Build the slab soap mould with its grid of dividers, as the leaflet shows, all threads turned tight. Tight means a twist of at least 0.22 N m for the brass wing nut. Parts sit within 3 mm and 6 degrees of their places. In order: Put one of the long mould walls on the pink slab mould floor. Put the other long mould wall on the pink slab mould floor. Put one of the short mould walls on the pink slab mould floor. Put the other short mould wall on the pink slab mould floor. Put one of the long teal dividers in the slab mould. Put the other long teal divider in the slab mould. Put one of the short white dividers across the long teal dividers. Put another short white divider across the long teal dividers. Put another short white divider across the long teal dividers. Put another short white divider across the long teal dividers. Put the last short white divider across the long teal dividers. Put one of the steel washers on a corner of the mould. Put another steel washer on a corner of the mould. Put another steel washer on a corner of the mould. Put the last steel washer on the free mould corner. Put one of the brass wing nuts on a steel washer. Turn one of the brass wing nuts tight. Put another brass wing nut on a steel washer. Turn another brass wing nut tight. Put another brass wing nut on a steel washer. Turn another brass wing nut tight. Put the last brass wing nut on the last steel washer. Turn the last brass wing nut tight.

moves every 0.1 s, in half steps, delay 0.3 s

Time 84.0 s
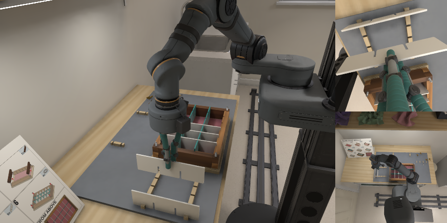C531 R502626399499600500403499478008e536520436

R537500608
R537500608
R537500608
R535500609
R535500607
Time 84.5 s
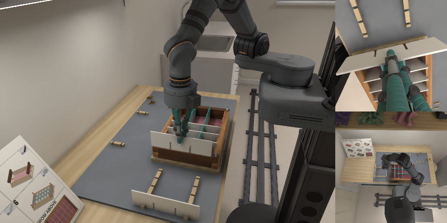C531 R512626428499600499403499478008e545511457

R537500606
R537500608
R535500609
R535500607
R534500605
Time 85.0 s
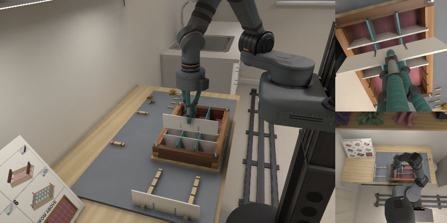C531 R521626457500600499403500478008e554505476

R530500591
R526502576
R516510549
R507518525e499512513
R503514510
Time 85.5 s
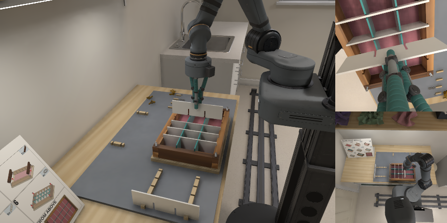C531 R530626484500600499403500478008e562503491

hold
hold
hold
R499508498
R498516501498500501500
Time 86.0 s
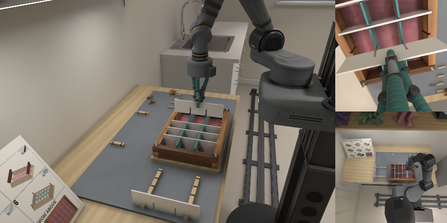C531 R531628487500600500403500478008e562504493

R498526501
R500532500
R500530500
R500522500
R500512500
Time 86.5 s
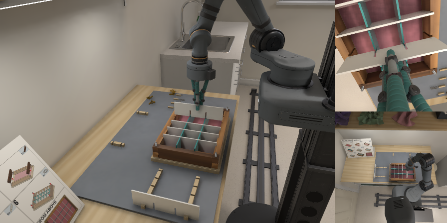C531 R531634487500600499402500478008e557507493

hold
hold
hold
R500522500
R500544500
R498544501
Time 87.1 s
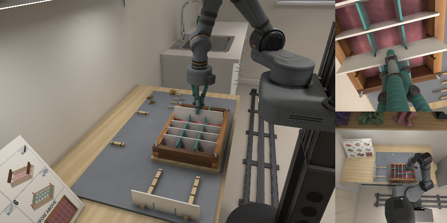C531 R531637487500600499403500478008e555509492

R500534500
R502522499
R502514499500500500519
R500508500
hold
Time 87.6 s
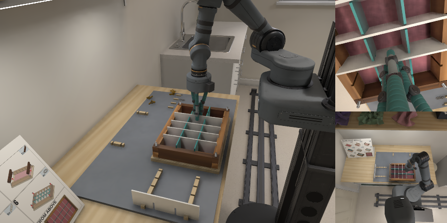C531 R531646487500600499403500478008e548516491

hold
hold
hold
R500496500
R500478500
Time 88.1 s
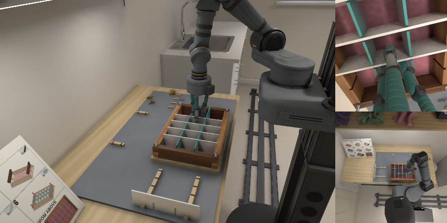C531 R531648487500600499402500478027e547517491

R500458500
R500444500
R498442494
R488456464
R476474430
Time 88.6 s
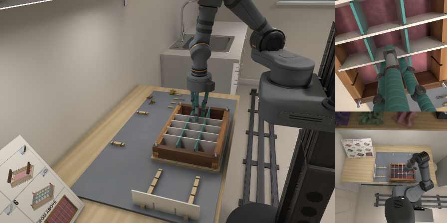C531 R531643487500600499402500478027e550513492

R466490402
R465502391
R464506388
R464506390
R464506388
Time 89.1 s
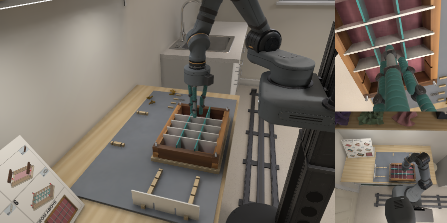C531 R525633471500600500402500478027e552508480

R464506388
R464506390
R464506390e474530430
R464508388e476532430
R464506390e473532427
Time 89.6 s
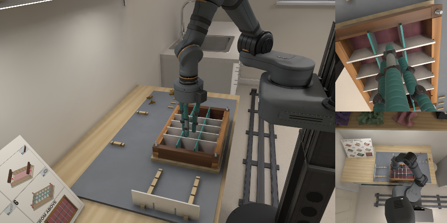C531 R516635441500600500402500478027e543514460

R462506390e473534427
R462506388e475536426
R464506390e474540422
R465506391e476542424
R468506401501500502500
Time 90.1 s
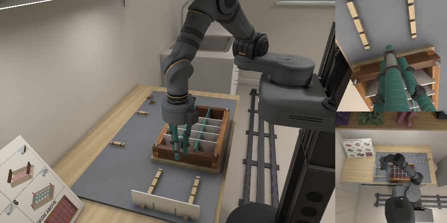C531 R506636410501600500402501478027e535523439

R472506416
R480504437
R486502458
R492500479
hold
